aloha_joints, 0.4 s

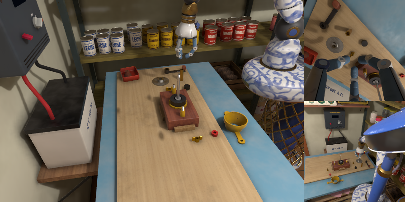R joints 22 21 21 103 -9 52 -100, 524 -37 183, 10 -1 -100, -22 98 -3, 21, tips 0 -20 145, 16 9 145, -16 9 145. Torso joints 554. Base. Camera 771 828 593, -9 -80 -60, -99 14 -5
[0.377, 0.367, 0.364, 1.794, -0.165, 0.910, -1.738, 0.15, 0.000, -0.020, 0.145, 0.016, 0.009, 0.145, -0.016, 0.009, 0.145, 0.554, 0.000, 0.000, 0.000]

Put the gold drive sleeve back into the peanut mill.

[0.431, 0.500, 0.297, 1.805, -0.180, 0.853, -1.731, 0.21, 0.000, -0.023, 0.147, 0.020, 0.011, 0.146, -0.020, 0.011, 0.146, 0.554, 0.000, 0.000, 0.000]
